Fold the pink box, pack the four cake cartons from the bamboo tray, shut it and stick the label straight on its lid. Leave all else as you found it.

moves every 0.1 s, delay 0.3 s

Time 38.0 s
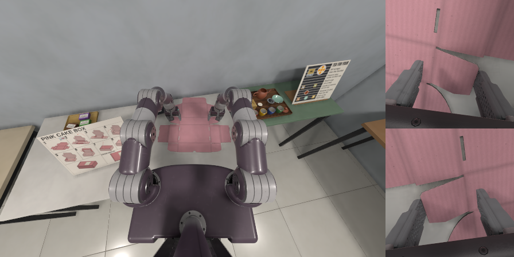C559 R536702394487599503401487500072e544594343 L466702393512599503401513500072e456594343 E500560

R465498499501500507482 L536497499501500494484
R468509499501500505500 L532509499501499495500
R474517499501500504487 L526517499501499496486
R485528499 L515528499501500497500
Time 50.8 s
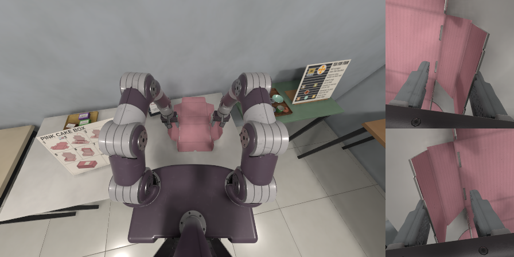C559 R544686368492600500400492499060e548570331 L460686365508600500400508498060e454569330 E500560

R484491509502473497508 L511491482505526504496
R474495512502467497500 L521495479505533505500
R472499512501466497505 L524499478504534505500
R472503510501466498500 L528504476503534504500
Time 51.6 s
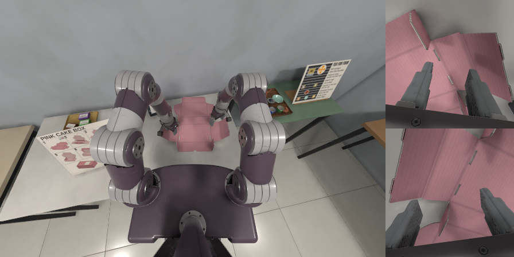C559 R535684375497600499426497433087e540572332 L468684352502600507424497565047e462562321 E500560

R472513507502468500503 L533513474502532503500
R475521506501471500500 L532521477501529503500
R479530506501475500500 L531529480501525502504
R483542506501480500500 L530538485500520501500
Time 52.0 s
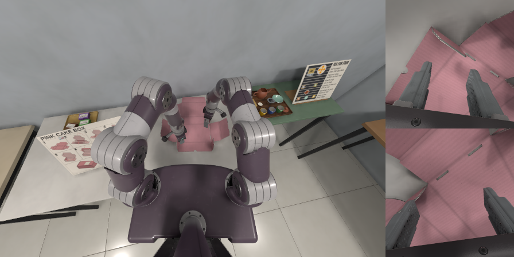C559 R522689379500600500468499405094e532578335 L482689341499600510465491593050e473566315 E500560

R487548505501485500500 L528543489500515501500
R492538502501492501500 L517535493500508500500
R497522500501498501500 L505522496
R500512499 L500513498
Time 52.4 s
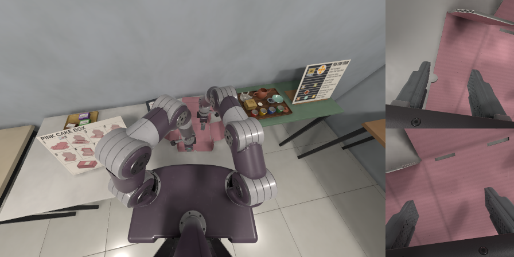C559 R514705382501600500499500400094e526595339 L495705334499599510496490599054e483581311 E500560

R500508498 L499509499
R500506499 L499505500
L500502501
hold
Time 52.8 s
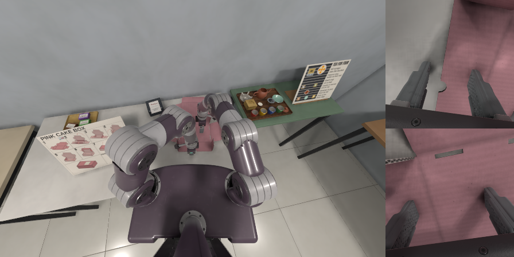C559 R514712383500600501502501400093e525601340 L496712333500599510499490599054e484588312 E500560

hold
R501507498 L499501508
R501508498 L499501514
L499501514
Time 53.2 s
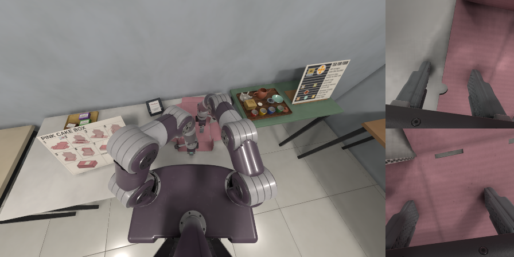C559 R514712383500600501502501400093e525601341 L496712334500600510499490599054e485589313 E500560

L499501510
L499498507501500501500
L500494506
L500491504501500502500
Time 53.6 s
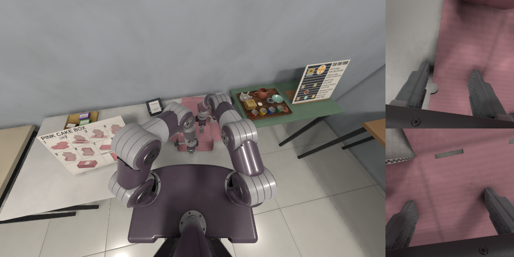C559 R514712383500600501502501400093e525601341 L496712338500600509498491600055e485588317 E500560

L501490504
L500490503500500502500
L500489503500500502500
L500488505500500502500
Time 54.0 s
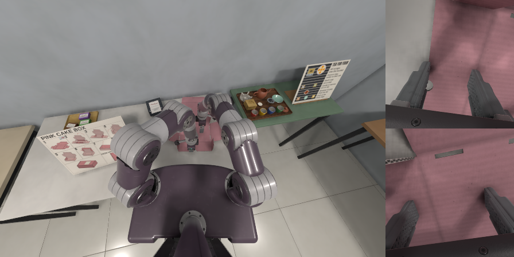C559 R514712383500600501502501400093e526601341 L496709339498599510498490599054e485586317 E500560

L500488506500500502500
L500487508
L499486510500500501486
L499487513499499500500
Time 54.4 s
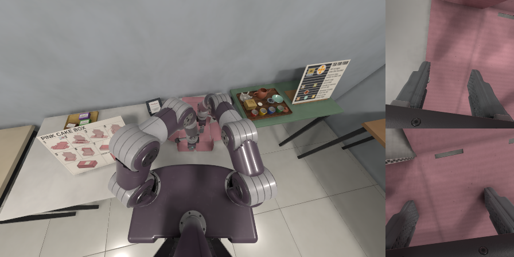C559 R514712383500600501502501400093e526601341 L496705341495599511499489599054e485582317 E500560

L500490514498499499472
L500495514496500498500
L499500512494500497474
L499503506494500497500
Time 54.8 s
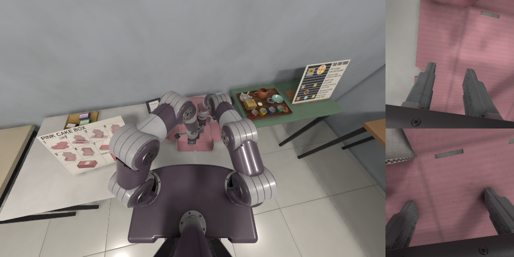C559 R514712383500600501502501400093e526601341 L496699346495599509498491600026e485578320 E500560

L500504500495500497500
L500503498
L501502499
L501502499
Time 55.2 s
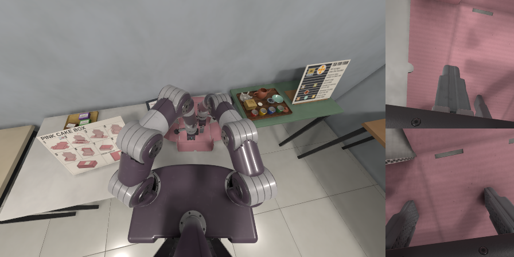C559 R514712383500600501502501400093e526601340 L495700349500600501498499600000e483578326 E500560

L500503500
hold
hold
hold
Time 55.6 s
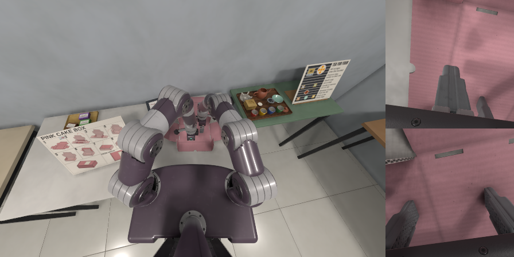C559 R514712383500600501502501400093e526601341 L496701349500600500498500600000e483579326 E500560

hold
hold
hold
L500500501
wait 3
L499503493506500501540
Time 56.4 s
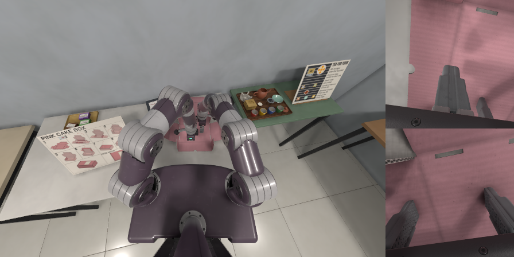C559 R514712383500600501502501400093e526601341 L496701349500600500498500600000e483580326 E500560

L499507483510500501540
L502512472507500500540
L502517468503500499514
L500520477
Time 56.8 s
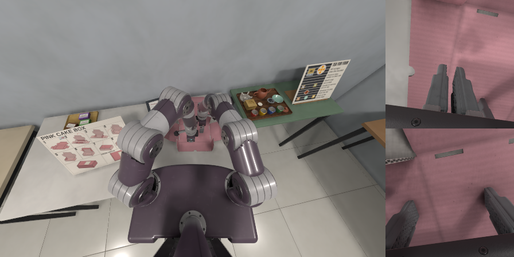C559 R514712383500600500502500400093e526601340 L495703346499600508498492600040e484580322 E500560

L499520488
L499515496
L499509500
L499503505
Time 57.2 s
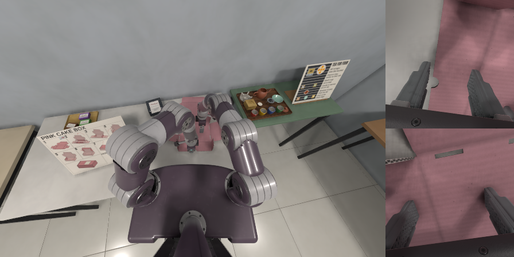C559 R514712383500600501502501400093e526601341 L496711336500599511498489599054e484587314 E500560

L499503509
L499503512
L499503511
L500503509
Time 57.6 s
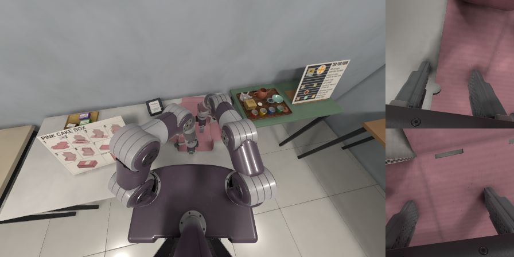C559 R513712384500600501502501400093e525601341 L496712337500600510498490600055e485589317 E500560

hold
hold
L500502508
L500501509
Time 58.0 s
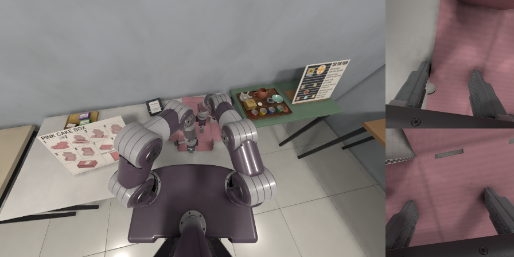C559 R513712384500600501502501400093e525602341 L495712339500600509498491600056e485588319 E500560

L499500507
L499499507
L500498507502500501500
L501496506
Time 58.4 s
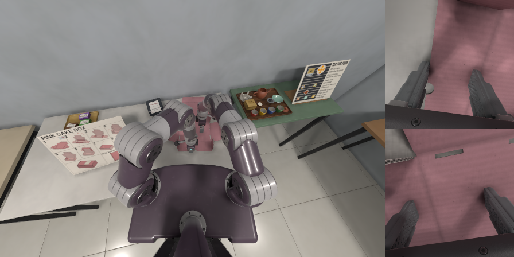C559 R513712384500600501501501400093e525601341 L495712339500600509497491600056e485588319 E500560

L501493506501500501500
L502490506501500502500
L502489507
R501508497 L502488507502500501500
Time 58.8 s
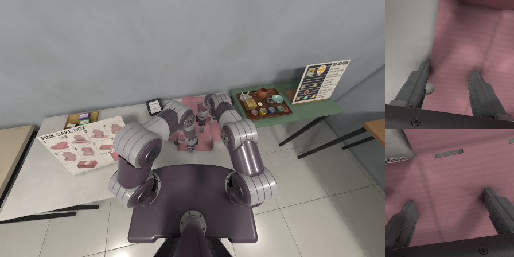C559 R514712384500600501501501400093e526601341 L495711339499600509498491600055e485588318 E500560

L501492504
hold
hold
hold
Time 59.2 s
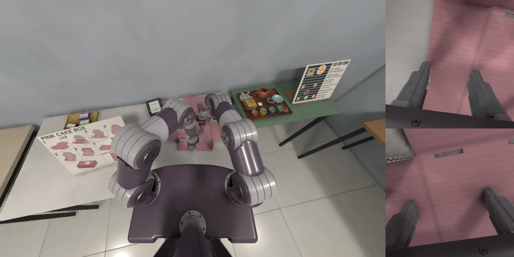C559 R514712383500600501501501400093e526601340 L496707341497599510498490599054e485584317 E500560

L495500502497500500518
L490500505494500499535
L488500505494501498500
L486500504494501498506
L477500502495501498500
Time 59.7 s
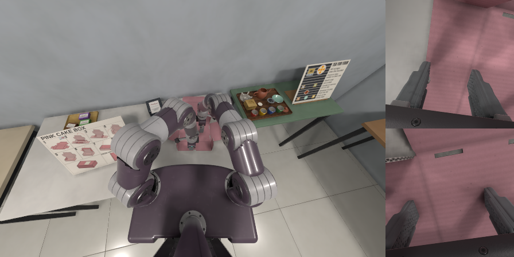C559 R514712383500600501501501400093e526601341 L494707342497600507498493600073e485583322 E500560

L467501500495500499500
L459501498496500501500
L458500497496500501500
L472499501
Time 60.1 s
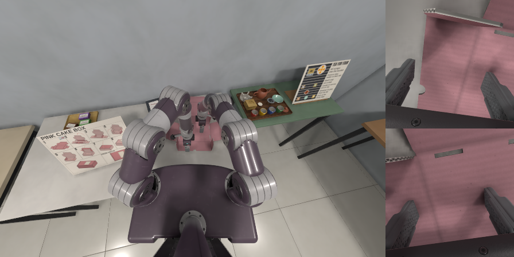C559 R513712383500600501501501400093e525601340 L486708343500600499499501600094e478582332 E500560

L489496506
L499489509
L501481510
L500478515501501500500
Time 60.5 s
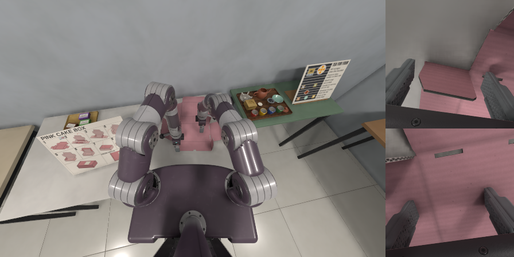C559 R514712383500600501501501400093e526601340 L472708343499600494499506600094e469582335 E500560

L500477521502501500500
L500480527504500500500
L503485528505500499491
L518498508
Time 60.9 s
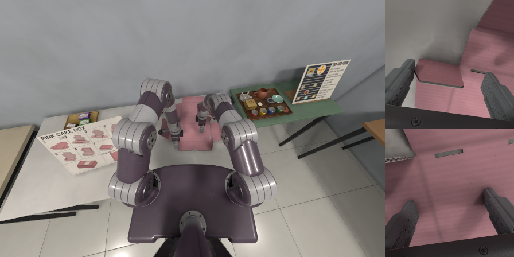C559 R514712384500600501501501400093e526602341 L471700348499600495499505600094e467575333 E500560

L533509484503500499485
L539514468503500500500
L539516466503500500495
L537524473
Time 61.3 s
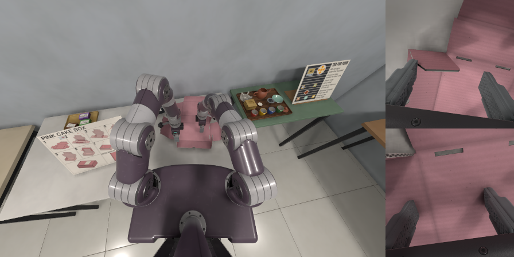C559 R514712384500600501501501400093e526602341 L476695352499600497499503600076e472573331 E500560

L532531483
L519523492
hold
L501501498
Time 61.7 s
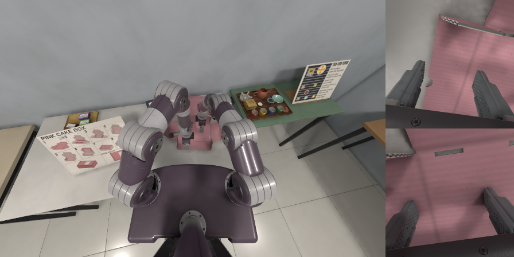C559 R513712383500600501501501400093e525601341 L492704341499600500499500600068e486581327 E500560

hold
L500501500
L500505503504502500500
L499510505508503500500
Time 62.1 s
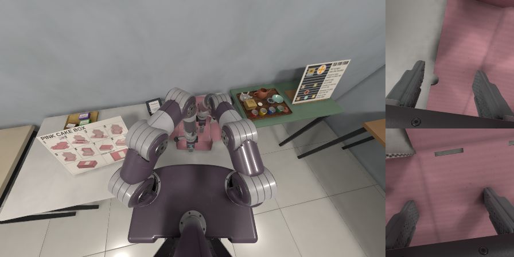C559 R514712383500600501501501400093e526601340 L495708339500600500499500600068e488583327 E500560

L498511504510503499500
L498507505507502500500
L499502505503501500500
L500501506
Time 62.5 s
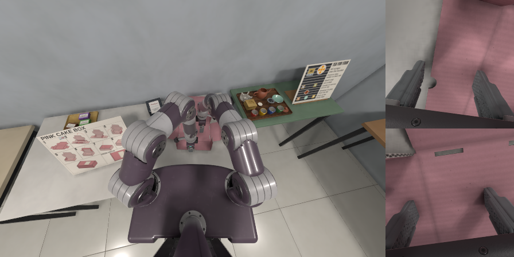C559 R513712383500600501501501400093e526601340 L495711341500600508502492600068e484588319 E500560

L499500505
L499499504500500501500
L500496504501500502500
L501493504501500502500
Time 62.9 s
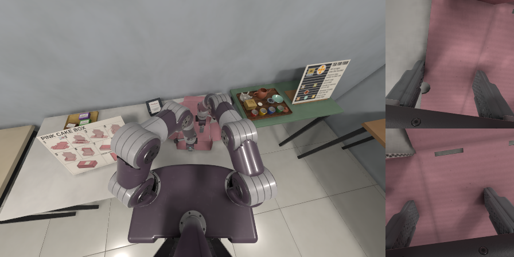C559 R513712383500600501501501400093e526601341 L495712343501599512503488599069e483589319 E500560

L501492505501500502500
R501508496 L501491506501500502500
L501489507501500502500
L501489508
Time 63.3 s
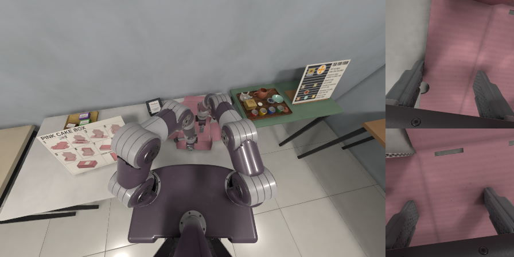C559 R514712384500600501501501400093e526602341 L495710343498599511503489599070e484587318 E500560

L502489508501500501500
L502492507
hold
L502498505
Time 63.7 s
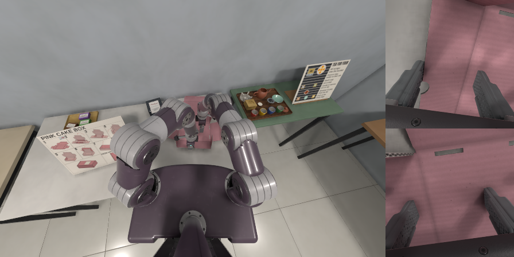C559 R514712384500600501501501400093e526602341 L494707345496599511504489599070e484584318 E500560

hold
hold
L501494509501501500500
L500489513501502500487
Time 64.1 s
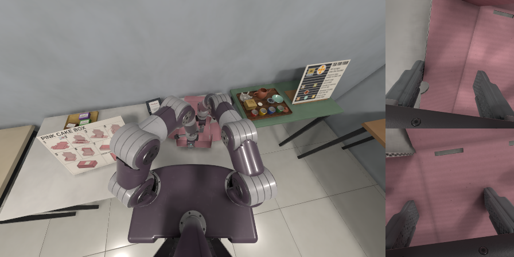C559 R514712384500600501501501400093e526602341 L494705345495599511504489599070e484583319 E500560

L500489516500501500500
L500491517500500499471
L501494514498500499500
L501496511497500498483
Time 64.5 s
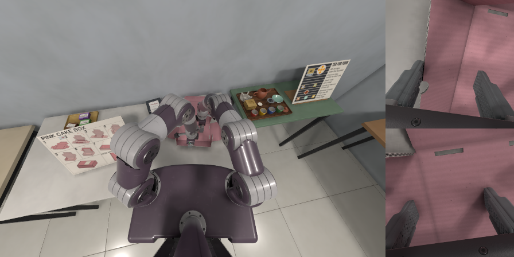C559 R513712384499600501501501400093e525602341 L494702347495599510506490599060e484580321 E500560

L500498508496500498500
L500500506496500498473
L500502502496500498500
L500504500496500497500
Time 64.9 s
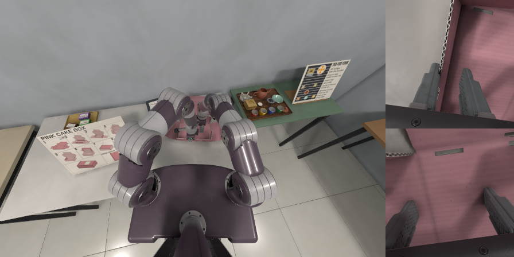C559 R513712383500600501501501400093e526601340 L495700352497600506505494600026e483579325 E500560

hold
L500505500
L500506500
L500508500
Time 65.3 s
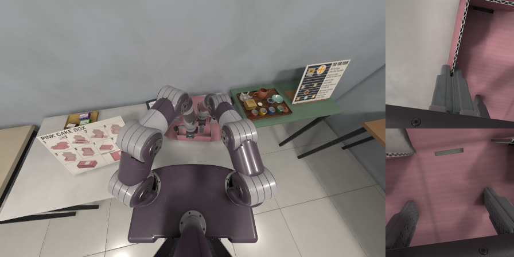C559 R514712384500600501501501400093e526602341 L495700353499600499505501600002e481580327 E500560

hold
hold
R504497507500503500500
R508487520500506500500 L500509500
R516486532500505500500 L499510499
